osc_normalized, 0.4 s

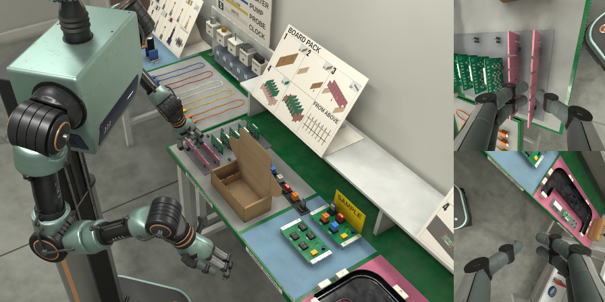R 439 -216 291, 47 15 -87, 88 -8 46, 20, tips 0 -19 145, 12 18 146, -12 18 146. L 150 453 67, 25 27 -93, -63 -68 -37, 10, tips 0 17 146, 12 -10 146, -12 -10 147. Base. Camera 656 -916 1341, -20 72 -67, 96 26 0

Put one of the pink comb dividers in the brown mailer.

[0.000, 0.000, 0.000, 0.000, 0.000, 0.000, 0.68, 0.000, 0.000, 0.000, 0.000, 0.000, 0.000, 0.000, 0.000, 0.000, 0.007, -0.006, -0.152, -0.001, 0.001, -0.014, 0.59, 0.000, 0.031, 0.000, 0.000, -0.071, 0.003, 0.000, -0.071, 0.003, 0.000, 0.000, 0.000]
